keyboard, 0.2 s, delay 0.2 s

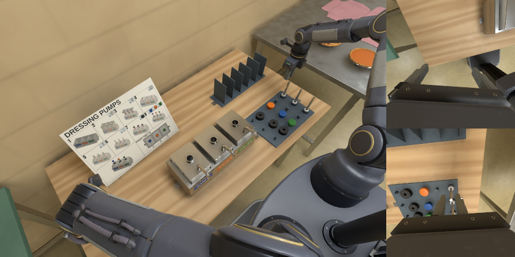R 437 767 807, -1 100 0, 76 0 65, 24. L -206 602 90, 0 100 0, 94 0 34, 110. Base. Camera 906, -4 83 55, 100 5 0

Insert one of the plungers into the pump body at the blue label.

R> d2 f24 s2
